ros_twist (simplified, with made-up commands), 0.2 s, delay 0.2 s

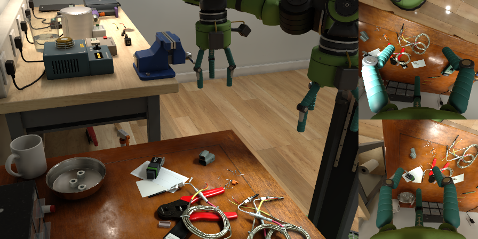R 293 -351 261, -1 6 -100, 0 100 6, 69. L 406 -77 267, 0 0 -100, 0 100 0, 102. Camera 1061 -40 601, -77 -41 -48, -47 88 0

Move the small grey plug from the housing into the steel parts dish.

right_twist: {linear: {x: 0.001, y: -0.010, z: -0.233}, angular: {x: 0.39, y: 0.00, z: -0.03}}
right_gripper: {position: 0.060}
left_twist: {linear: {x: 0.000, y: 0.000, z: 0.000}, angular: {x: 0.00, y: 0.00, z: 0.00}}
left_gripper: {position: 0.102}
